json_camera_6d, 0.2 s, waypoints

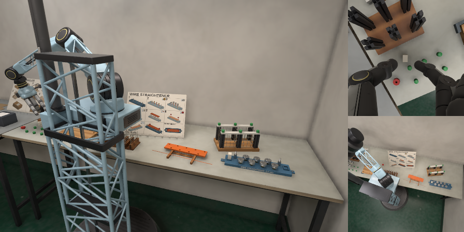R -986 -53 1513, 17 83 53, 71 27 -65, 36, tips 0 -31 175, 30 125 157, 0 29 178, -30 125 157. Base. Camera 653, 2 -93 -36
{"arm": {"position": [-0.986, -0.053, 1.513], "rotation": [0.684, -0.488, 0.542, 0.709, 0.268, -0.653], "gripper": 0.036, "thumb": [0.000, -0.031, 0.175], "index": [0.030, 0.125, 0.157], "middle": [0.000, 0.029, 0.178], "ring": [-0.030, 0.125, 0.157]}, "base": [0.000, 0.000, 0.000]}

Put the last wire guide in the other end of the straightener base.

{"arm": {"position": [-0.987, -0.010, 1.529], "rotation": [0.680, -0.488, 0.547, 0.714, 0.271, -0.646], "gripper": 0.036, "thumb": [0.000, -0.031, 0.175], "index": [0.030, 0.124, 0.157], "middle": [0.000, 0.029, 0.178], "ring": [-0.030, 0.124, 0.158]}, "base": [0.000, 0.000, 0.000]}
